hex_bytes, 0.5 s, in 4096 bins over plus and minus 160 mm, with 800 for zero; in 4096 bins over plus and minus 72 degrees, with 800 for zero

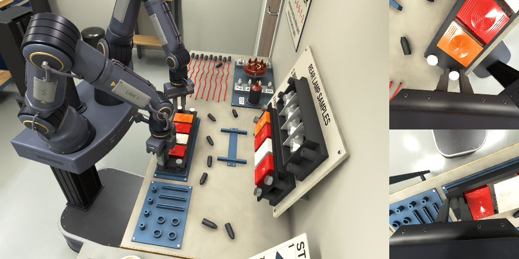R -90 699 622, 0 100 0, 42 0 91, 21. L -48 701 905, 0 100 0, -91 0 -40, 21. Base. Camera 773, 1 67 74, 100 -2 0

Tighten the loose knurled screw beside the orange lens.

8057FF8017FD800E7CFFF7FC7FC80C803804E78FFF800800800
